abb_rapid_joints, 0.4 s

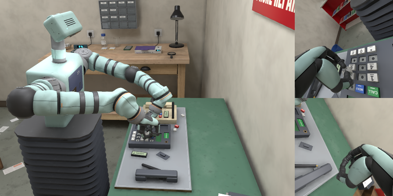R joints 105 99 -102 108 117 -49 15, 496 -360 215, 0 0 -100, 91 42 0, 0, tips 15 33 90, 17 43 91, 6 37 57. L joints 84 9 -65 53 140 -99 -53, 446 -112 74, 1 -1 -100, 76 65 0, 5, tips 15 -26 91, 15 -49 92, 5 -38 53. Torso joints 259. Base. Camera 578 -1141 756, -10 90 -43, 99 10 -3
T_ROB_R: MoveAbsJ [105.3,99.1,-101.7,108.2,117.4,-49.4,15.0], vmax, fine, tool0;
T_ROB_R: g_MoveTo 0.0;
T_ROB_R: Set_thumb [14.6,33.4,90.0];
T_ROB_R: Set_index [17.1,42.5,91.2];
T_ROB_R: Set_middle [5.7,37.0,56.9];
T_ROB_L: MoveAbsJ [83.7,8.8,-65.1,53.4,139.9,-99.4,-53.1], vmax, fine, tool0;
T_ROB_L: g_MoveTo 5.0;
T_ROB_L: Set_thumb [14.8,-25.6,90.6];
T_ROB_L: Set_index [15.1,-48.7,92.2];
T_ROB_L: Set_middle [5.4,-37.7,52.8];
Set_torso [258.9];
Set_base [0.0,0.0,0.0];

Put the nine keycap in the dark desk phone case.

T_ROB_R: MoveAbsJ [105.3,99.0,-101.7,108.3,117.4,-49.4,15.1], vmax, fine, tool0;
T_ROB_R: Set_thumb [15.2,35.4,89.1];
T_ROB_R: Set_index [16.9,40.7,89.9];
T_ROB_R: Set_middle [5.7,36.5,56.2];
T_ROB_L: MoveAbsJ [87.3,-1.4,-66.5,42.4,150.6,-122.5,-66.2], vmax, fine, tool0;
T_ROB_L: g_MoveTo 0.0;
T_ROB_L: Set_thumb [14.6,-32.7,87.5];
T_ROB_L: Set_index [16.2,-42.0,88.7];
T_ROB_L: Set_middle [5.4,-37.7,52.7];
Set_base [0.1,0.1,0.0];
